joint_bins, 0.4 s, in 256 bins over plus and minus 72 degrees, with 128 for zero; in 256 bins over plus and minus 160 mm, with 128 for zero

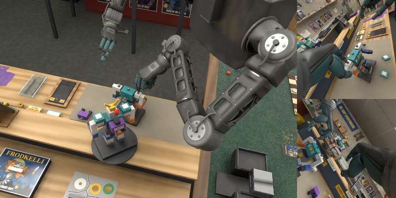R joints -9 96 -34 125 39 34 -3, 406 -240 251, 61 47 -64, 9 76 64, 24, tips 15 20 125, 15 73 125, 7 44 74, -10 40 66. L joints 47 11 -94 126 2 -115 94, 301 -65 192, 12 0 -99, -99 1 -12, 22, tips 14 -21 125, 15 -72 126, 6 -43 74, -10 -40 66. Torso joints 497. Base. Camera 671 592 979, -34 -57 -75, -89 46 6

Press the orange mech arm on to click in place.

128 128 128 128 128 128 128 63 128 128 128 128 128 128 128 128 128 128 128 128 128 129 128 127 128 129 128 58 128 128 128 128 128 128 128 128 128 128 128 128 128 128 128 128
